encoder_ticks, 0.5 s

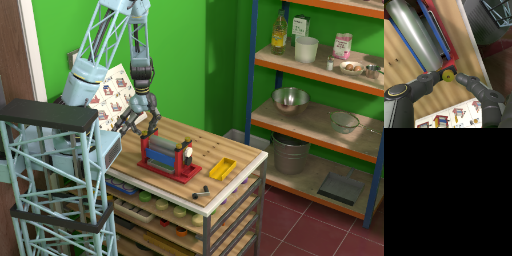R joints 44 24 32 141 -37 22 -112, 450 -106 193, 0 -1 -100, -67 74 0, 30, tips 0 -28 176, 30 125 157, 0 25 178, -30 125 157. Torso joints 685. Base. Camera -1364 -823 1347, 83 23 -51, 27 -96 0
2545,2326,2411,3650,1633,2301,774,30,0,-28,176,30,125,157,0,25,178,-30,125,157,685,0,0,2048

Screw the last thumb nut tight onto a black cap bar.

2558,2330,2425,3650,1623,2305,733,31,0,-28,176,30,125,157,0,26,178,-30,125,157,685,0,0,2048
